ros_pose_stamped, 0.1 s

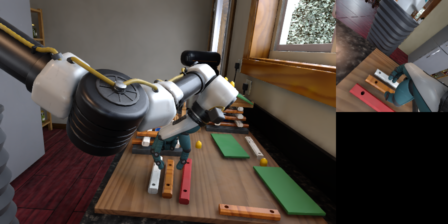R 322 -476 70, -1 2 -100, -34 94 2, 32, tips 15 23 124, 23 70 125, 6 70 125, -10 40 66, -21 39 60. Base. Camera -171 -662 366, 89 36 -28, 40 -92 6
pose: {position: {x: 0.3217, y: -0.4764, z: 0.0696}, orientation: {x: 0.175, y: -0.985, z: -0.010, w: 0.004}}
gripper: {position: 0.0321}
thumb: {thumb_x: 0.0154, thumb_y: 0.0230, thumb_z: 0.1242}
index: {index_x: 0.0234, index_y: 0.0701, index_z: 0.1254}
middle: {middle_x: 0.0062, middle_y: 0.0701, middle_z: 0.1255}
ring: {ring_x: -0.0097, ring_y: 0.0404, ring_z: 0.0660}
little: {little_x: -0.0209, little_y: 0.0389, little_z: 0.0597}
base: {forward: 0.0000, left: 0.0000, turn_left: 0.000}

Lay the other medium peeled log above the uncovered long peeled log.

pose: {position: {x: 0.3243, y: -0.4776, z: 0.0570}, orientation: {x: 0.174, y: -0.982, z: 0.069, w: -0.012}}
gripper: {position: 0.0323}
thumb: {thumb_x: 0.0152, thumb_y: 0.0226, thumb_z: 0.1243}
index: {index_x: 0.0235, index_y: 0.0706, index_z: 0.1255}
middle: {middle_x: 0.0062, middle_y: 0.0700, middle_z: 0.1255}
ring: {ring_x: -0.0098, ring_y: 0.0406, ring_z: 0.0661}
little: {little_x: -0.0206, little_y: 0.0389, little_z: 0.0597}
base: {forward: 0.0000, left: -0.0003, turn_left: 0.001}
